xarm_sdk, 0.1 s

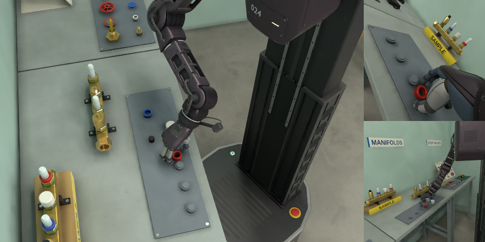R 353 -46 21, 0 0 -100, 100 -4 0, 40, tips 13 13 104, 20 65 106, 5 66 105, -8 34 55, -18 33 50. Base. Camera 786 499 1123, -38 -46 -80, -77 63 0
arm.set_servo_cartesian([352.9, -46.0, 20.8, -180.0, 0.0, 87.8])
arm.set_gripper_position(423)
arm.move_thumb(12.5, 12.8, 104.1)
arm.move_index(20.0, 65.5, 105.5)
arm.move_middle(5.0, 65.5, 105.0)
arm.move_ring(-8.2, 33.8, 55.1)
arm.move_little(-18.0, 32.5, 49.5)
base.move(0.0, 0.0, 0.0)

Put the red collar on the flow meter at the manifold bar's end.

arm.set_servo_cartesian([353.9, -46.2, 19.1, -180.0, 0.0, 87.8])
arm.set_gripper_position(418)
arm.move_thumb(12.7, 12.8, 104.1)
arm.move_index(20.6, 65.8, 105.5)
arm.move_middle(4.9, 65.4, 105.0)
arm.move_ring(-8.2, 33.7, 55.2)
arm.move_little(-17.7, 32.5, 49.6)
